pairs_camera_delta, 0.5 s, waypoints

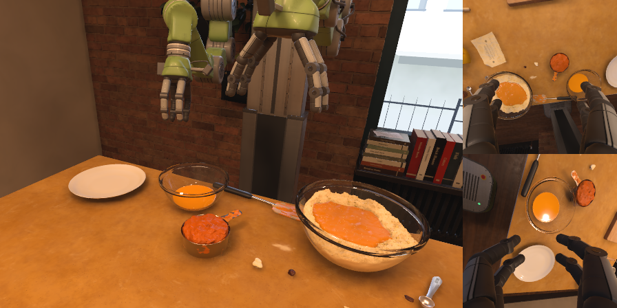R -145 -99 772, -6 99 9, -4 9 -100, 57, tips 18 -38 147, 18 34 147, -18 34 147, -18 -34 147. L 72 -96 480, -10 94 33, -84 -26 48, 126, tips 18 74 147, 18 -74 147, -18 -74 147, -18 74 147. Camera 417, 4 -92 -39

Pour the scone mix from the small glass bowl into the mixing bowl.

R: position x=+49 y=+64 z=+38 rotation rx=-5.3 ry=+0.1 rz=+0.4 grip=-7 thumb thumb_x=+0 thumb_y=+5 thumb_z=+0 index index_x=+0 index_y=-2 index_z=+0 middle middle_x=+0 middle_y=-2 middle_z=+0 ring ring_x=+0 ring_y=+2 ring_z=+0 | L: position x=-1 y=-15 z=-11 rotation rx=-1.5 ry=-0.2 rz=+0.4
